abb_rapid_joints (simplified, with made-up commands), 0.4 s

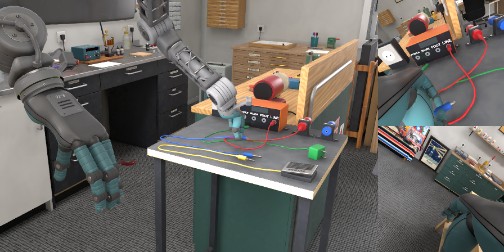R joints -6 88 -29 144 21 -57 76, 359 -289 247, 0 0 -100, 100 0 0, 96, tips 15 -12 123, 21 106 124, 4 106 125, -13 107 122. L joints -47 37 4 112 -6 -78 135, 193 521 29, 18 6 -98, 30 -95 0, 0, tips 18 -34 106, 19 -54 109, 7 -44 63, -10 -43 55. Torso joints 602. Base. Camera 760 -609 508, -54 78 -33, 82 58 1
T_ROB_R: MoveAbsJ [-5.8,88.4,-29.5,143.8,21.4,-56.9,76.5], v10, fine, tool0;
T_ROB_R: g_MoveTo 96.0;
T_ROB_R: Set_thumb [14.9,-12.0,123.1];
T_ROB_R: Set_index [21.1,105.6,124.2];
T_ROB_R: Set_middle [3.9,106.3,125.3];
T_ROB_R: Set_ring [-12.5,106.7,121.6];
T_ROB_L: MoveAbsJ [-46.5,37.5,4.1,111.5,-6.3,-78.1,135.3], v10, fine, tool0;
T_ROB_L: g_MoveTo 0.0;
T_ROB_L: Set_thumb [17.6,-34.5,106.4];
T_ROB_L: Set_index [18.6,-54.0,109.1];
T_ROB_L: Set_middle [6.6,-44.1,62.7];
T_ROB_L: Set_ring [-9.9,-42.8,55.4];
Set_torso [602.5];
Set_base [0.0,0.0,0.0];

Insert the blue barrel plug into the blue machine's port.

T_ROB_R: MoveAbsJ [-5.8,88.3,-29.5,143.8,21.4,-56.9,76.4], v10, fine, tool0;
T_ROB_L: MoveAbsJ [-42.9,36.2,9.0,110.8,0.0,-80.2,135.7], v100, fine, tool0;
T_ROB_L: Set_thumb [19.3,-48.3,98.1];
T_ROB_L: Set_index [22.7,-37.3,97.8];
T_ROB_L: Set_middle [6.6,-44.6,62.8];
T_ROB_L: Set_ring [-9.9,-43.5,55.2];
